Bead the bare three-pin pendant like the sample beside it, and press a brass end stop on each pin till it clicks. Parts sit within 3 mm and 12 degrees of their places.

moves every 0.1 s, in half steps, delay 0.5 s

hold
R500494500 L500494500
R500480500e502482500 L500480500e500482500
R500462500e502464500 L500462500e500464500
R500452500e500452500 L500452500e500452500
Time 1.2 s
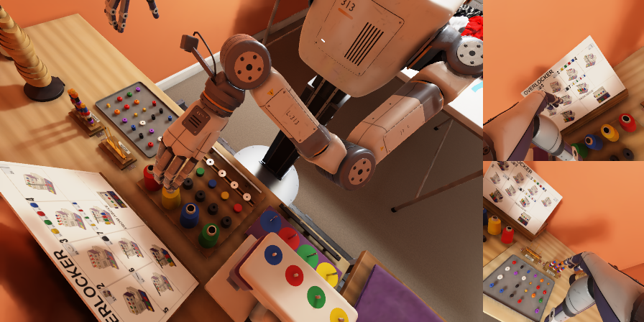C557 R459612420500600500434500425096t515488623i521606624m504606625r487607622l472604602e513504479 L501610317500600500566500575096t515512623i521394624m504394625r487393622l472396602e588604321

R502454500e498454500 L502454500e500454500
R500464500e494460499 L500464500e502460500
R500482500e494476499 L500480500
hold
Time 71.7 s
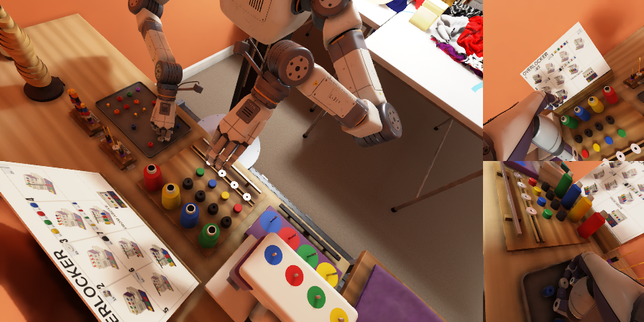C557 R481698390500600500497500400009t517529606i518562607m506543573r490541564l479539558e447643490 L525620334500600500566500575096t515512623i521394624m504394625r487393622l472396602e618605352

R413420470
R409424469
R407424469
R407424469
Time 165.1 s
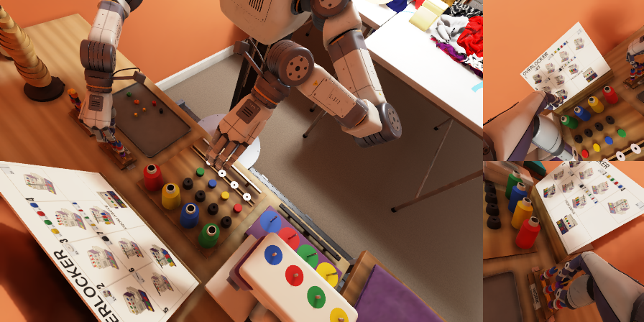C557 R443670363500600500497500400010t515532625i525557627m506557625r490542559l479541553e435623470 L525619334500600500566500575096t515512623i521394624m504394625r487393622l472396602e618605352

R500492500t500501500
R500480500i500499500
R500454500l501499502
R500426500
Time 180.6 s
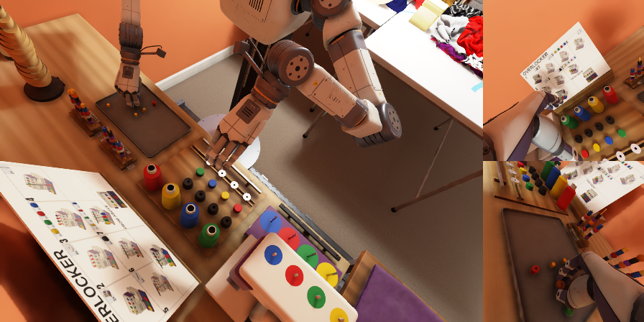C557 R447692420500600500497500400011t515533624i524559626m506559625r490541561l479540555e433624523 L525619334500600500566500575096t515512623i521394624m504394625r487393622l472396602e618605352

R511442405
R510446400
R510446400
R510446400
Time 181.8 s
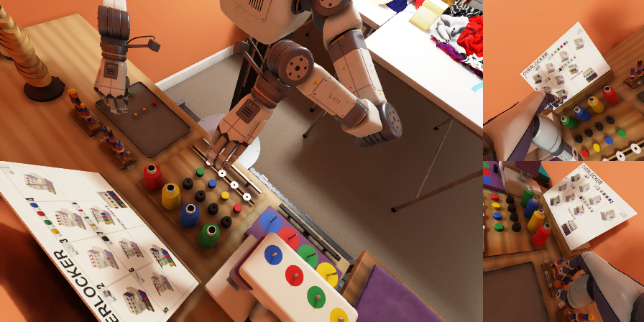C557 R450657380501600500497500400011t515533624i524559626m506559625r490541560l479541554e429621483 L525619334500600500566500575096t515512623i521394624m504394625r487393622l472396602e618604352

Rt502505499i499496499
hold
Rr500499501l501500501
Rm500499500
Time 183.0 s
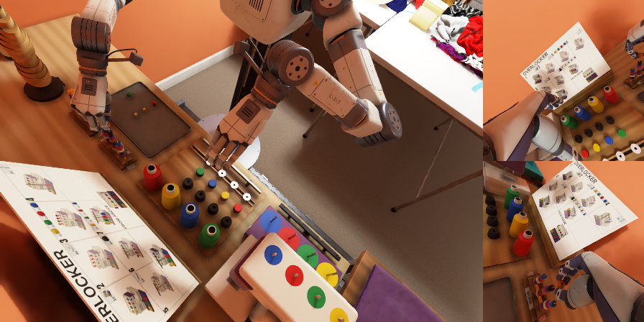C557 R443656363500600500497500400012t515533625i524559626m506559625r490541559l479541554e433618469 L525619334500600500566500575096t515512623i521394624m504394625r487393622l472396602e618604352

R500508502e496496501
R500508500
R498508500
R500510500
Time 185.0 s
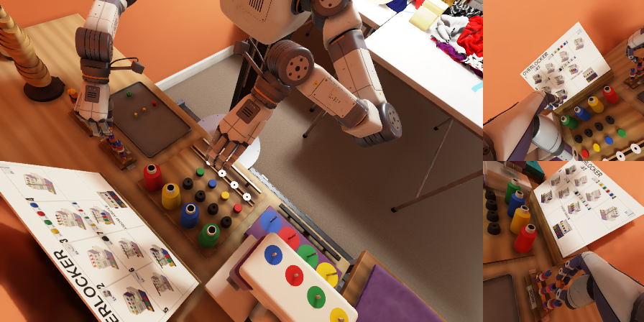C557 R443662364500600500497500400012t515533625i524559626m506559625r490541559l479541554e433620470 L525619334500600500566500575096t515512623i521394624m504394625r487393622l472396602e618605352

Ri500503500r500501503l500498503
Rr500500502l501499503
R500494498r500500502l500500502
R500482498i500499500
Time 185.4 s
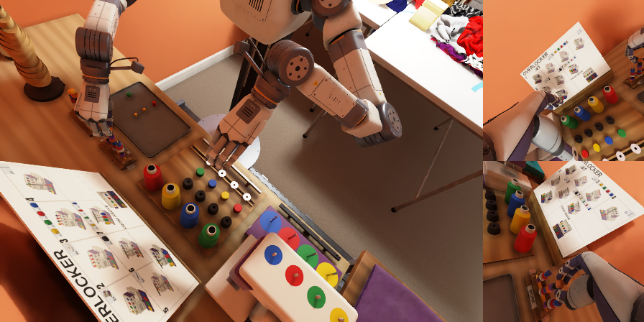C557 R443662364500600500497500400016t515531625i524562626m506562625r490541559l479541554e433620470 L525619334500600500566500575096t515512623i521394624m504394625r487393622l472396602e618605352

R505464505r500500502l500500501
R516446518
R529450542r500499501
R541478568r500499501l500500501
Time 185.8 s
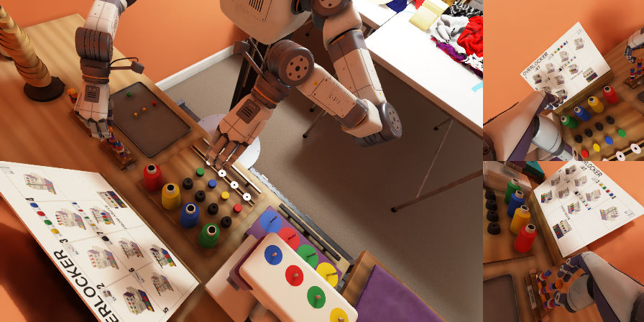C557 R443662364500600500497500400026t515527625i524568626m506567626r490542563l479539557e433620470 L525619334500600500566500575096t515512623i521394624m504394625r487393622l472396602e618605352

R538518588
R521546596
R501558595
R493562594
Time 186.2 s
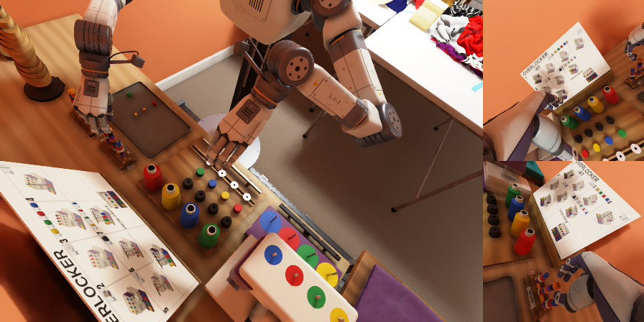C557 R444656365500600500497500400025t515527625i524567626m506567626r490541565l479539559e432618470 L525620334500600500566500575096t515512623i521394624m504394625r487393622l472396602e618605352

R493564592
R493568592
R496574574
R497580548e510508548
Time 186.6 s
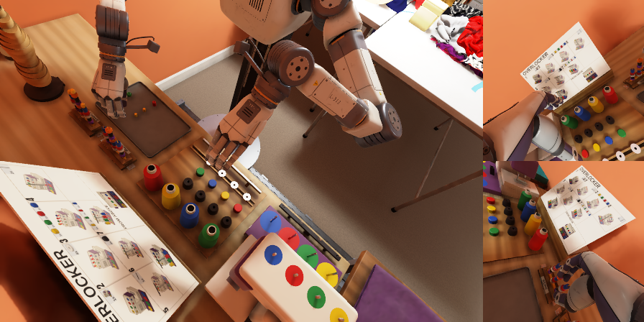C557 R450655378500600500497500400025t515527625i524567626m506567626r490540566l478539560e429621484 L525619334500600500566500575096t515512623i521394624m504394625r487393622l472396602e618605352

R499574522
R499556508
R500532500
hold
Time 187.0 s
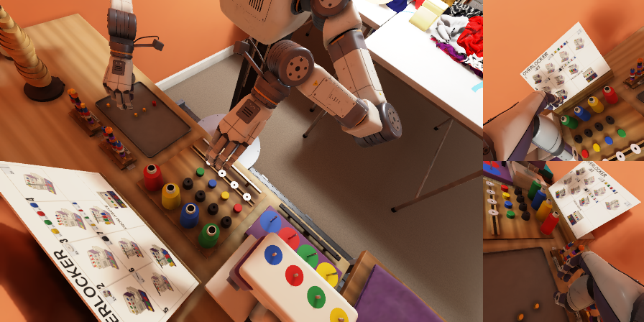C557 R449669399500600500497500400025t515527625i524567626m506567626r490540566l478539560e429624503 L525619334500600500566500575096t515512623i521394624m504394625r487393622l472396602e618605352

R500504500
hold
hold
R500514498t500502500i499498500m500499500
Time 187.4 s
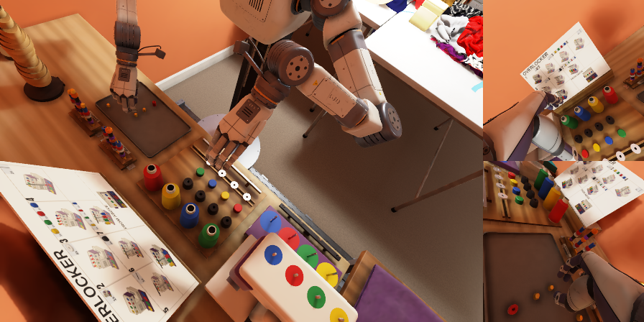C557 R449683405500600500497500400025t515527625i524567626m506567626r490540566l478539560e431626510 L525620334500600500566500575096t515512623i521394624m504394625r487393622l472396602e618605352

R500530500t501506499i499496499m500497499r500500499l501501499
R500536500t500501500i500498500m500499500r500500501l501500500
R500532500t500501500m500499500
R500524500t500499500i500501500r500500501
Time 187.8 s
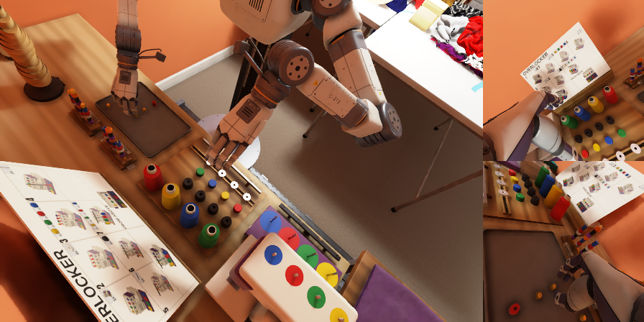C557 R449685405500600500497500400025t515527625i524567626m506567626r490540566l478539560e432627510 L525619334500600500566500575096t515512623i521394624m504394625r487393622l472396602e618605352

R500516500
R500508500
hold
hold
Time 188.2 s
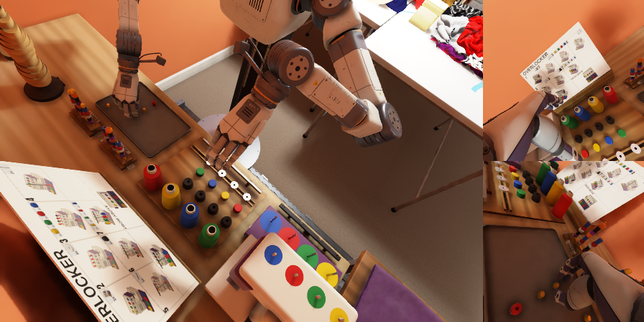C557 R449689405500600500497500400019t515530624i523564625m506565625r490540566l479539559e433628509 L525619334500600500566500575096t515512623i521394624m504394625r487393622l472396602e618605352

hold
Rt500504500i500495500m500495500
hold
Rt500504500i500495500m500495500
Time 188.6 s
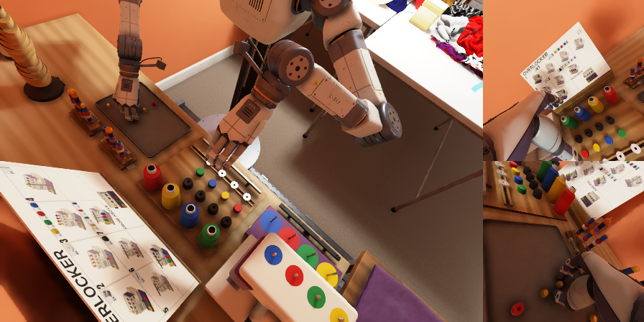C557 R449693405500600500497500400020t515529624i523565625m506565625r490540566l479539560e434629509 L525619334500600500566500575096t515512623i521394624m504394625r487393622l472396602e618605352

Rt500504500i500495500m500495500
Ri500495500m500495500
Rt500504500i500494500m500495500
Rt500499500i500499500m500495500
Rt500503499i500498499m500499499r500500499
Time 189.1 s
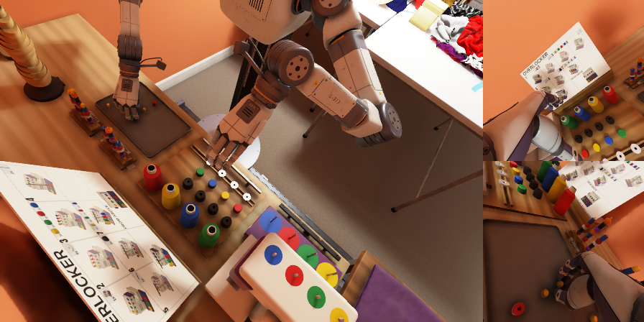C557 R449693405500600500497500400013t515533624i524560625m506560625r490540566l479539560e434630509 L525619334500600500566500575096t515512623i521394624m504394625r487393622l472396602e618605352

Rt501508497i499496498m500498498r500500497l500501498
Rt500507498i499497499m500500499l500500497
Rm500498499r500500497
Rr500500497l500500498
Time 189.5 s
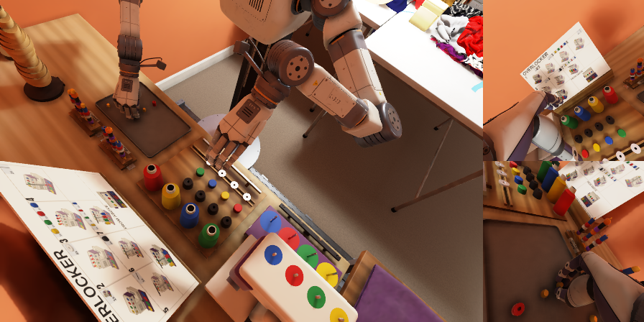C557 R449693405500600500497500400006t515534625i524556626m506555626r490540566l479539560e434630509 L525619334500600500566500575096t515512623i521394624m504394625r487393622l472396602e618605352

R500494500r500500497l500501498
R500482500
R498458498i499496499r500501498l500501498
R499430496t501506499
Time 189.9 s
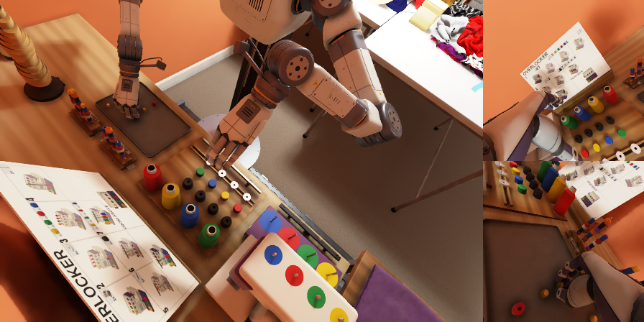C557 R449693405500600500497500400005t515535624i524556626m506555625r490540564l479539558e434630509 L525619334500600500566500575096t515512623i521394624m504394625r487393622l472396602e618605352

R497410481
R495406461r499501499
R491408436
R489414422t501506498l500500499
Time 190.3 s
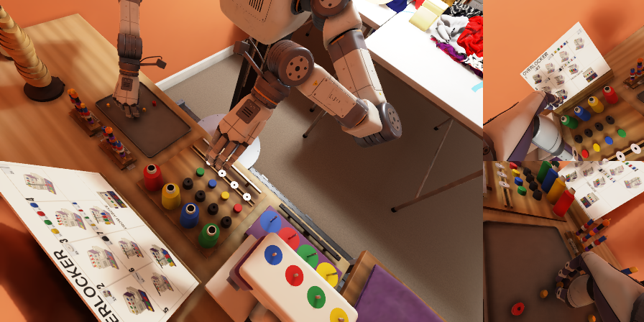C557 R449691405500600500497500400005t515535624i524556626m506555625r490540561l479540555e434629509 L525620334500600500566500575096t515512623i521394624m504394625r487393622l472396602e618605352

R487420417
R487420416m500497499r500500499
R477430414e494468412
R462450412t501506498
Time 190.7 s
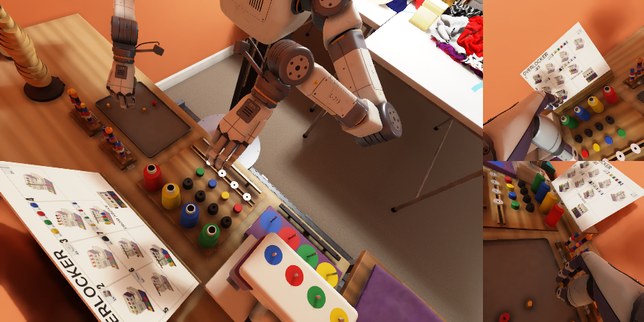C557 R448674400500600500497500400005t515535624i523556626m506555625r490542559l478540554e430625507 L525619334500600500566500575096t515512623i521394624m504394625r487393622l472396602e618605352

R452488421i499495498l501501499
R460532442t501507498
R472554468r500501499
R487552488
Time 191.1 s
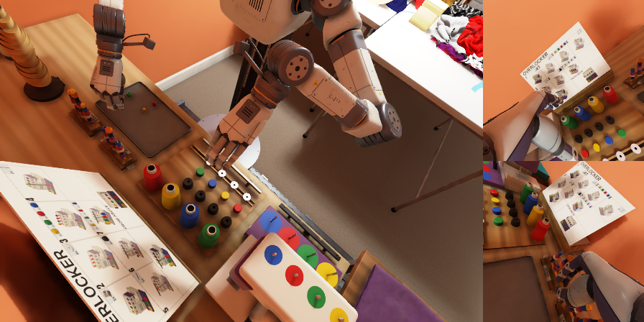C557 R446660386500600500497500400005t515536624i523556626m506555625r490542559l478540553e428621490 L525620334500600500566500575096t515512623i521394624m504394625r487393622l472396602e618605352

R496532499
R500516502
hold
hold
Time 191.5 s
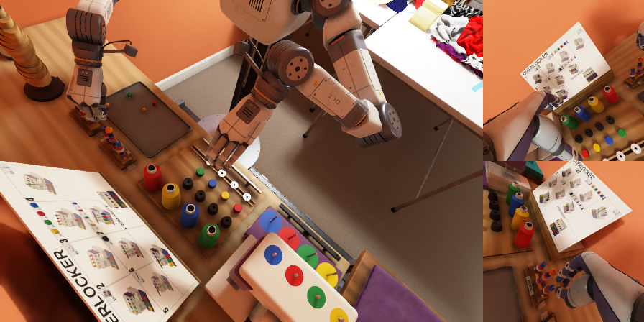C557 R437658370501600500497501400005t515535624i523555626m506555625r490542558l479541552e429617476 L525620334500600500566500575096t515512623i521394624m504394625r487393622l472396602e618605352

hold
hold
R500502500
R500506498
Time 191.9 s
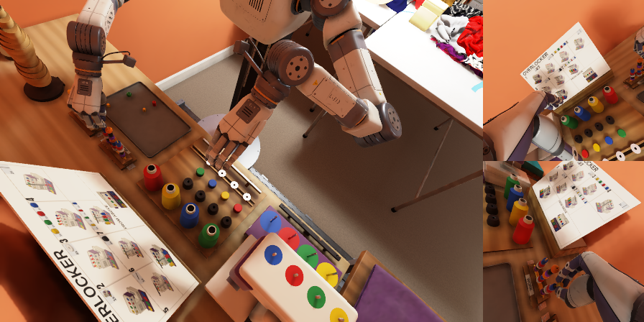C557 R436663369500600500497500400005t515535624i523555626m506555625r490543558l479541552e431620475 L525619334500600500566500575096t515512623i521394624m504394625r487393622l472396602e618605352

R502508498
R502508498
R500508500
R500508500
R500506500
R500506500
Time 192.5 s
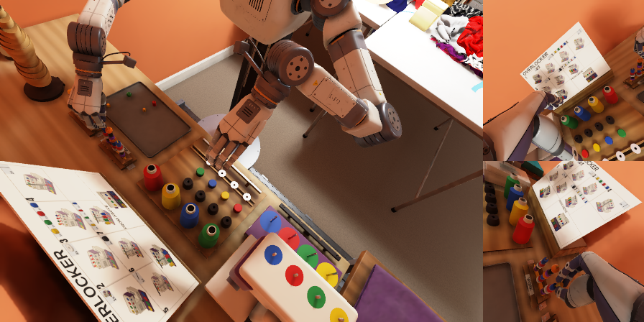C557 R436664369500600500497500400005t515535624i523555626m506555625r490543558l479541552e431620475 L525619334500600500566500575096t515512623i521394624m504394625r487393622l472396602e618605352

hold
R500500500
hold
hold
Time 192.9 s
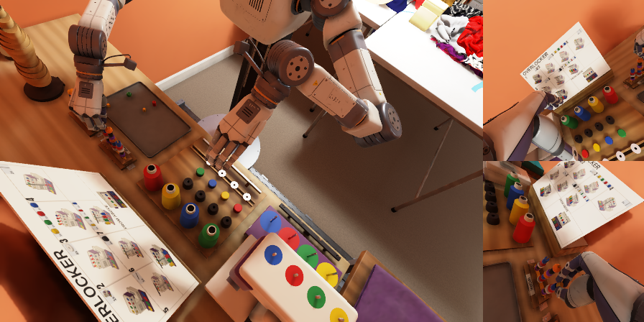C557 R437665369500600500497500400005t515535624i524556626m506555625r490543558l479541552e431621475 L525619334500600500566500575096t515512623i521394624m504394625r487393622l472396602e618605352

hold
hold
hold
Rt501506499i500496499
Rt500503499i500498499m500499499
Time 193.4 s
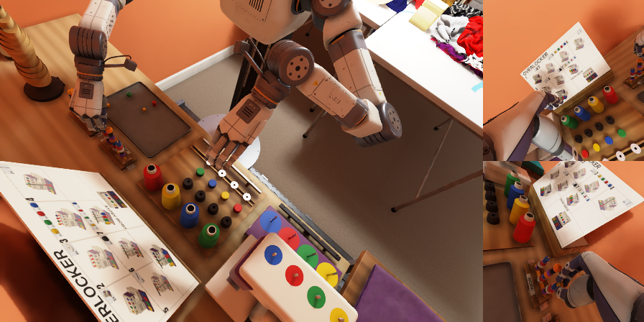C557 R437666369500600500497500400005t515535624i523556626m506555625r490543558l479541552e432621475 L525619334500600500566500575096t515512623i521394624m504394625r487393622l472396602e618605352

Rt500499500i500501500m500501500
Rt500498500i499503500m500503500
Rt500496500i500505500m500505500
Rt500494500i500508500m500509500r500499502l500499502
Rt500496500i500506500m500506500r500498503
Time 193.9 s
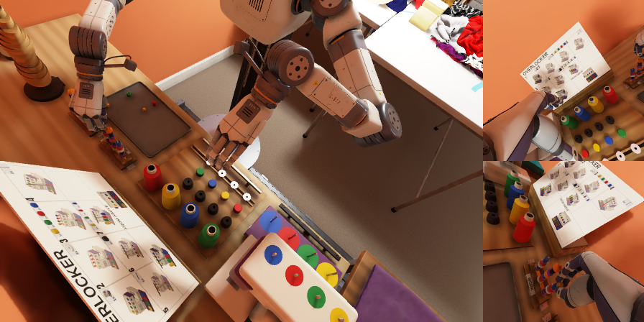C557 R437666369500600500497500400005t515535624i524556626m506555625r490543558l479541552e432621475 L525619334500600500566500575096t515512623i521394624m504394625r487393622l472396602e618605352

Rt500499500i500503500r500499503l500498505
hold
R500494500r500500502l500499504
R500486500r500500502
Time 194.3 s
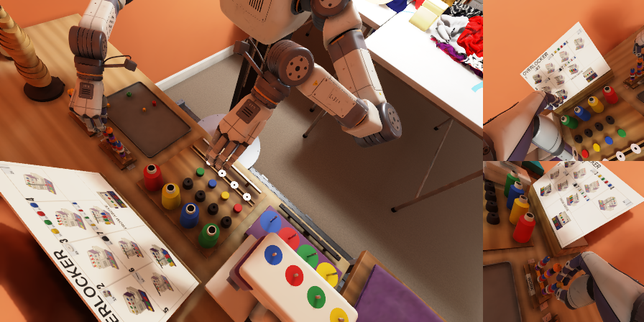C557 R437666369500600500497500400012t515532624i524560626m506559625r490543558l479541552e432621475 L525619334500600500566500575096t515512623i521394624m504394625r487393622l472396602e618605352

R500478502r500500502l501500502
R499474504r500500502
R499480504r500500502
hold
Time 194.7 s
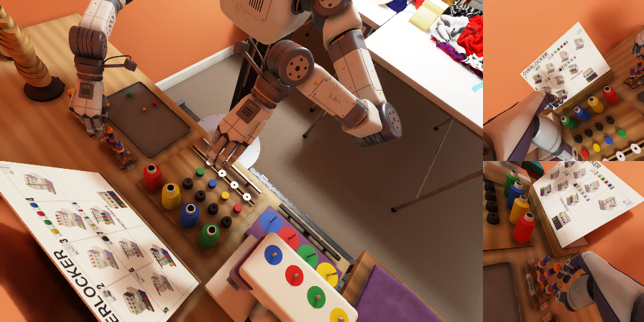C557 R437666369500600500497500400019t515529624i524564626m506564625r490541561l478539557e432621475 L525619334500600500566500575096t515512623i521394624m504394625r487393622l472396602e618605352

Rr500499501
R500500500r500499501
hold
Rt500505500i500494500m500495500r500500501
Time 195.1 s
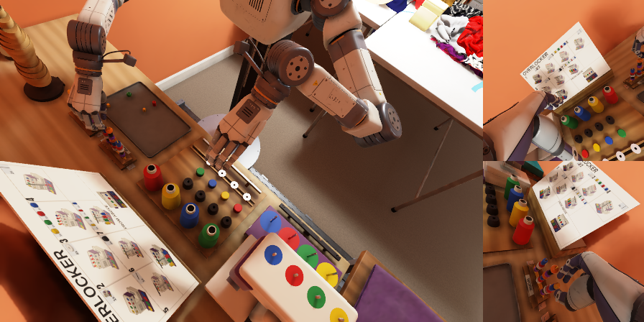C557 R437662369500600500497500400019t515530624i524564626m506564625r490541564l479539559e431620475 L525619334500600500566500575096t515512623i521394624m504394625r487393622l472396602e618605352

hold
Rt500505500i500494500m500495500
Rt500505500i500493500m500495500
Rt500504500i500494500m500495500
Rt500505500i500494499m500495500
Rt500505500m500495500
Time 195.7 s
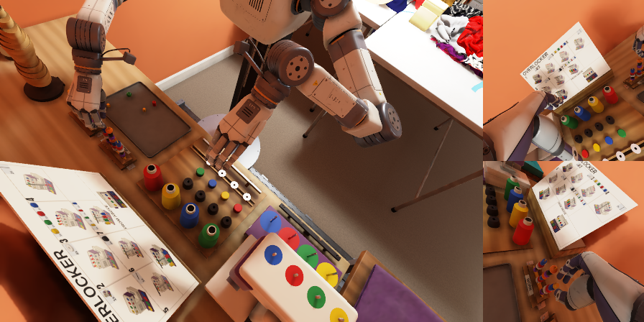C557 R437661370500600500497500400017t515531624i524563626m506563625r490540566l479539560e430619476 L525619334500600500566500575096t515512623i521394624m504394625r487393622l472396602e618605352

Rt500505500
Rt500504499i499497500m500498499
Rt501509497i498495499m500496498r500500498l500501498
Rt501512495i498493497m499494497r500500497l501500497
